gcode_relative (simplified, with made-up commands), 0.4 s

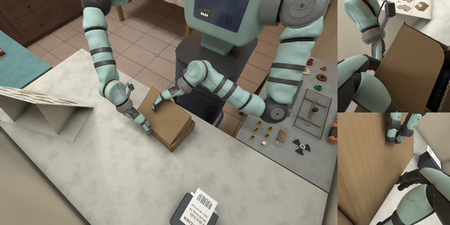R 506 -60 65, 5 -1 -100, 5 100 0, 81, tips 12 -9 104, 18 90 104, 3 88 105. L 393 -12 117, 30 -3 -95, -81 52 -28, 81, tips 13 12 102, 17 -91 103, 4 -90 104. Base. Camera 660 216 684, -39 -31 -87, -59 80 -2

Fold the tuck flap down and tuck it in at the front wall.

T1 M100 (index) 0.0 -1.8 0.3
T2 G91 G1 X-10.4 Y1.4 Z-13.4 A-0.5 B-2.7 C0.3 S75.7
T2 M100 (index) -0.1 2.2 0.1
T2 M100 (middle) 0.0 1.4 1.0
